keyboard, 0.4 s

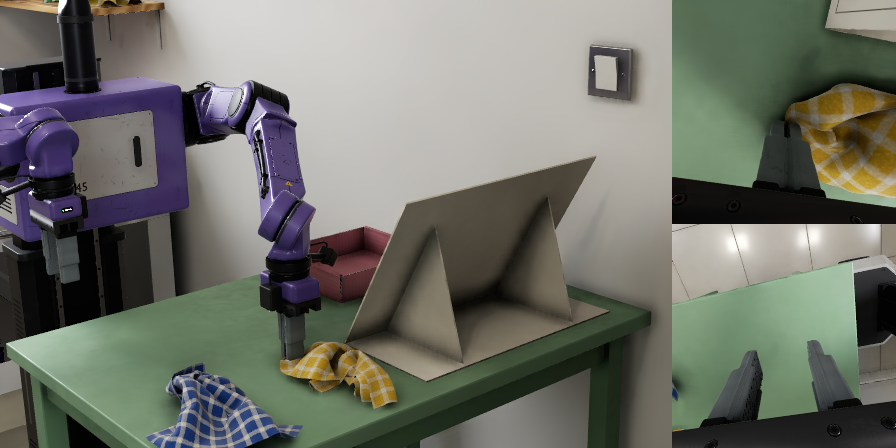R -442 543 1621, 1 100 0, -59 0 81, 45. L -87 671 1581, 0 100 -1, 60 -1 -80, 3. Base. Camera 685, -1 28 96, 100 3 0

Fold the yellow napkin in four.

L> a2 r17 w1 z3
